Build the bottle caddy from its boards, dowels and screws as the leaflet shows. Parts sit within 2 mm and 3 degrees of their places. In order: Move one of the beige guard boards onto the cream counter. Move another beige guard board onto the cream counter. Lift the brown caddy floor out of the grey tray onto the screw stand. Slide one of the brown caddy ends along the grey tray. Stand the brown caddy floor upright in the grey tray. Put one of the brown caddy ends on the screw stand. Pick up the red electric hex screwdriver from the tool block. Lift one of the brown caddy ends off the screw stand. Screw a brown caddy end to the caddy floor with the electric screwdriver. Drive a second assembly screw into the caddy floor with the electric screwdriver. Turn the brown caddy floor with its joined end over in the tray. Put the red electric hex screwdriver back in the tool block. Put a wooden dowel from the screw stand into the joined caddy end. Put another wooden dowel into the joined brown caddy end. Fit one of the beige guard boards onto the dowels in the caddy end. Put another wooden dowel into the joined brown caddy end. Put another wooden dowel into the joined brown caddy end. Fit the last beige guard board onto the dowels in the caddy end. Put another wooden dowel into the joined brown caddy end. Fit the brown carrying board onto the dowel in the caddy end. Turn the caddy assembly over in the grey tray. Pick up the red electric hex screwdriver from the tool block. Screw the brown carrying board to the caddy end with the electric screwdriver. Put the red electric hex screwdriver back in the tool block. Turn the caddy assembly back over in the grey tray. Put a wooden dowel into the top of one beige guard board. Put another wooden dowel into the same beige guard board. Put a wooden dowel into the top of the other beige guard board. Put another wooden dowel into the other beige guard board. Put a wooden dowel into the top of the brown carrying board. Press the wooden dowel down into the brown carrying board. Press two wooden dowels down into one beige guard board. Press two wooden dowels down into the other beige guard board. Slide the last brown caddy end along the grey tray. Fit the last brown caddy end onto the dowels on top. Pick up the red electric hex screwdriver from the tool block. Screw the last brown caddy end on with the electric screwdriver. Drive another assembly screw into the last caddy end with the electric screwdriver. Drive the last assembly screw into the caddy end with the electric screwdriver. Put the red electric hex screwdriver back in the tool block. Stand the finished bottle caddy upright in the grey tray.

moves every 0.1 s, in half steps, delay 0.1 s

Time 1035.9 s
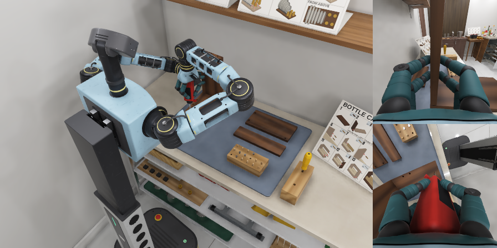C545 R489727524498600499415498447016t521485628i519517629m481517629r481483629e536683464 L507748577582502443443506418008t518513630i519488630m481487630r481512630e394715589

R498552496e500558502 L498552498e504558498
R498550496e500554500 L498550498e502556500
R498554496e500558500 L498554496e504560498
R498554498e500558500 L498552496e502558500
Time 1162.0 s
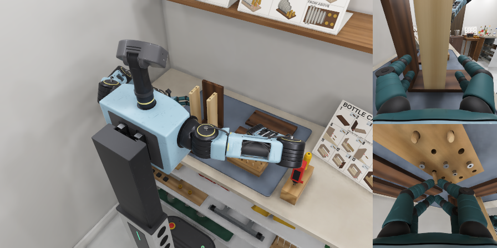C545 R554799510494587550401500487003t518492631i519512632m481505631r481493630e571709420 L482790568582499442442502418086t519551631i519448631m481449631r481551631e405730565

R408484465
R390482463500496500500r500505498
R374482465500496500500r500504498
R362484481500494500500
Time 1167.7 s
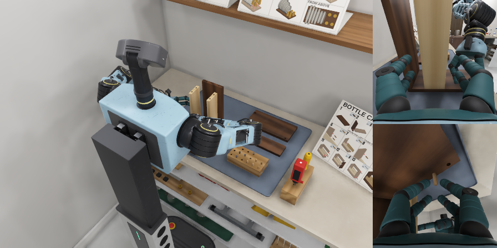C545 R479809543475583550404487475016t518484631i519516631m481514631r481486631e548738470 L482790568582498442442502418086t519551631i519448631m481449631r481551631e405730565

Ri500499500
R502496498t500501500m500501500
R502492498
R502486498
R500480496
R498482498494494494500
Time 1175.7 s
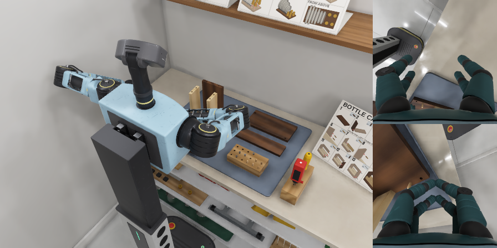C545 R466807530488596525410500456000t518495630i519508631m481508630r481495630e538730484 L415799562500600501512499599085t519551631i519450631m481450631r481550631e353706541

B484472474
B478462463
Rr500503499 B473454456
B470449451
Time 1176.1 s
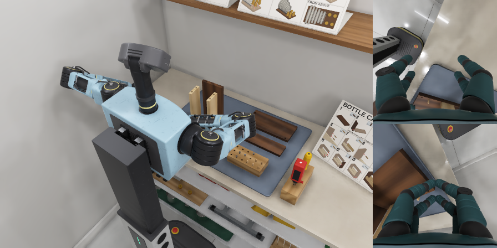C545 R476808518490596525408500462000t518495630i519508631m481508630r481495630e545730467 L428799554500600500519500598085t519551631i519450631m481450631r481550631e364706536

B469449451
Ri500497498 B472453454
B476460461
B482469470
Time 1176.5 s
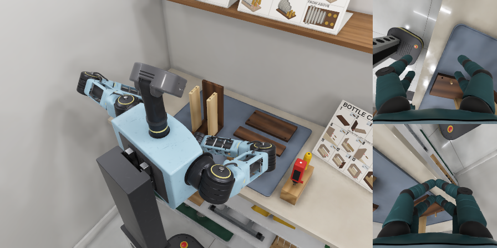C545 R494807488493596527403500475000t518495630i519508631m481508630r481495631e554730430 L451799531500600501533499594085t519551631i519450631m481450631r481550631e385706524

B490481482
B498491491
B507490487
B515479474
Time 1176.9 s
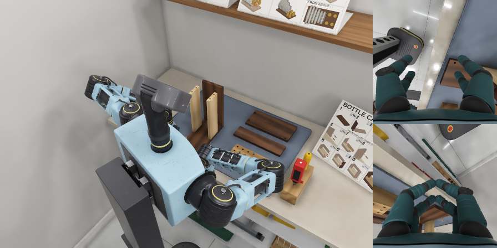C545 R501807475495596528402500482000t518495630i519508630m481508630r481495631e557730413 L461799520500600501539499592085t519551631i519450631m481450631r481550631e394706518

B523466460
B528456450
B530451445
B528453446
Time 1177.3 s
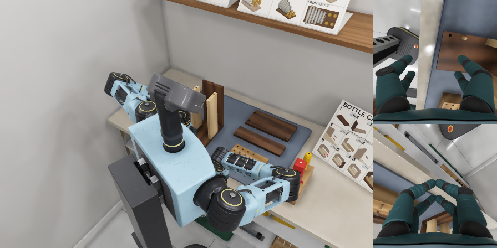C545 R521807467498596527400500492000t518495630i519508630m481508630r481495631e573730397 L487799516501600500548499587085t519551631i519450631m481450631r481550631e421706519

B525460453
B519471465
B510484481
hold
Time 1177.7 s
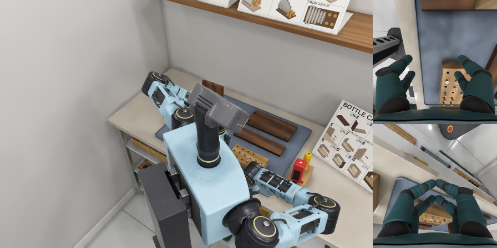C545 R549807449501596528400499506000t518495630i519508630m481508630r481495631e588730375 L522799502500600501560499580085t519551631i519450631m481450631r481550631e455706515

hold
hold
R502500498
Ri500496499
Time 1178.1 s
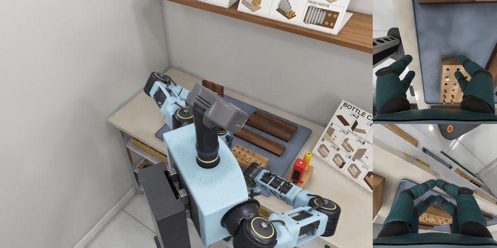C545 R549807448502596527400500507000t518495630i519508630m481508630r481495631e589730373 L522799502501600500561499579085t519551631i519450631m481450631r481550631e457706515

hold
hold
hold
hold
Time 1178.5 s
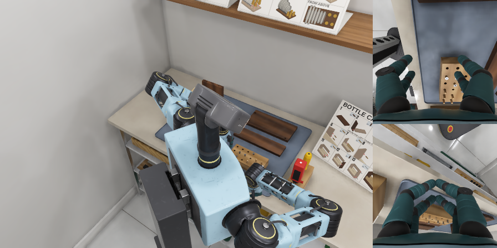C545 R550807448502596528400500507000t518495630i519508631m481508630r481495631e589730372 L523799502500600501561499579085t519551631i519450631m481450631r481550631e458706515

Rr500504499
hold
Rr500504498
Rr500504498 L502496498
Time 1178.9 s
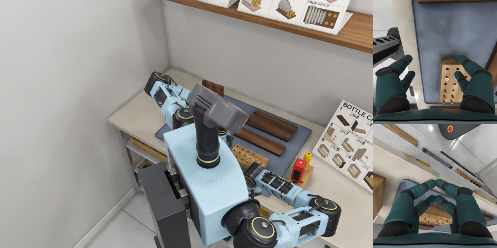C545 R550807448502596528400500507000t518495630i519508631m481508630r481495631e589730372 L523799502500600500561499579085t519551631i519450631m481450631r481550631e458706515

L518486506
L538474516
L564464528
L584462535
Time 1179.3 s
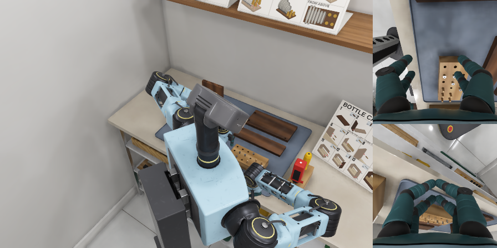C545 R550807448502596528400500507000t518495630i519508631m481508630r481495631e589730372 L526797503501600501561499579085t519551631i519450631m481450631r481550631e459706516

L606470543
L620480551
L630488555
L636494557e630498511
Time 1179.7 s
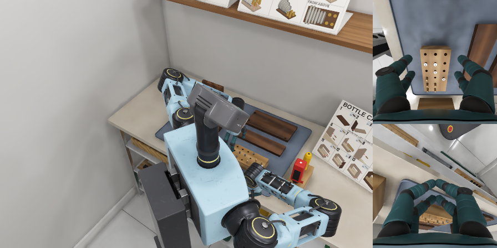C545 R550807448502596528400500507000t518495630i519508631m481508630r481495631e589730372 L542792511500600500561500579085t519551631i519450631m481450631r481550631e473706520

L634506557e634500501
L626522553
L608542547502500498500
Rr500503498 L588556537
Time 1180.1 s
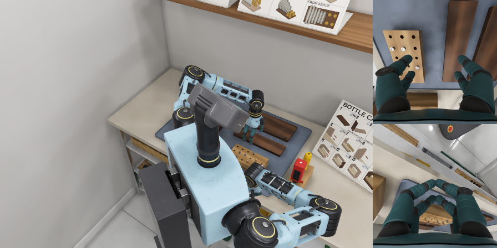C545 R550807448502596528400500507000t518495630i519508631m481508630r481495631e589730373 L565794521499600499561501579085t519551631i519450631m481450631r481550631e496706521

L564560528
L546558520
L526550512
L512540506
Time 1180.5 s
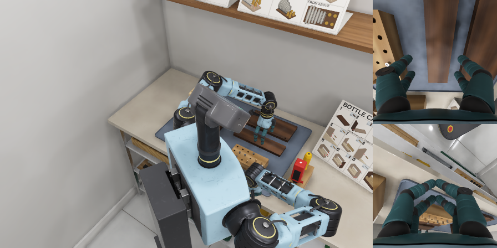C545 R550807448502596528400500507000t518495630i519508631m481508630r481495630e589730373 L578803527499600499561501579085t519551631i519450631m481450631r481550631e511712517

L502524502
hold
hold
hold
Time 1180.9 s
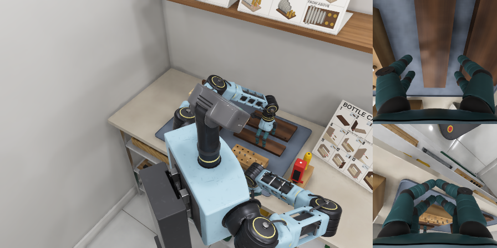C545 R550807448502596528400500507000t518495630i519508631m481508630r481495630e589730373 L580809528500600500561500579085t519551631i519450631m481450631r481550631e515715515

hold
L496514498
L494530498
L494540498
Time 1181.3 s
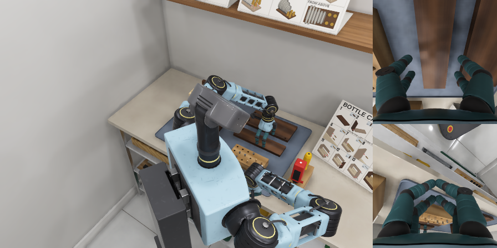C545 R550807448502596528400500507000t518495630i519508631m481508630r481495630e589730373 L580810528500600500561500579085t519551631i519450631m481450631r481550631e515715515

L496542498
L498536498
L498530496
L498518496
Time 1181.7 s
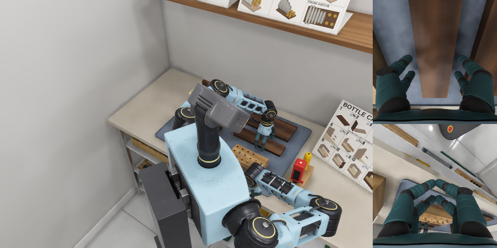C545 R550807448502596528400500507000t518495630i519508631m481508630r481495630e589730373 L580816528500600500561500579085t519551631i519450631m481450631r481550631e517719513

hold
hold
Lt500495500i500505500m500505500r500495500
Lt500489500i500511500m500511500r500489500
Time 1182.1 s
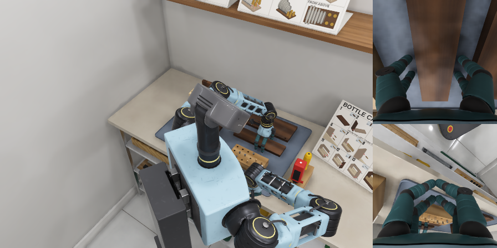C545 R550807448502596528400500507000t518495630i519508631m481508630r481495630e589730373 L580819528500600500561500579084t519551631i519450631m481450631r481550631e517721512

Lt500489500i500511500r500489500
Lt500489500i500511500m500511500r500489500
Lt500501500i500506500m500506500r500500499
Lt500486498i500523497m500522497r500478497
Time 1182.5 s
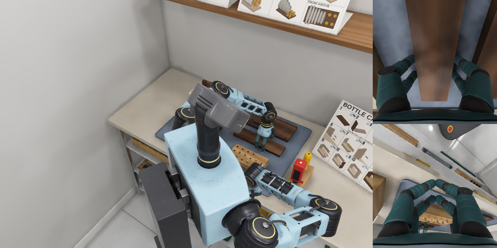C545 R550807448502596528400500507000t518495630i519508631m481508630r481495630e589730373 L580819528500600500561500579067t519541631i519458631m481458631r481541631e517721512

Lt500471493i500545487m500545487r500456487
Lt500459486i500558474m500557474r500442473
Lm500557474
Lt500462487i500558473
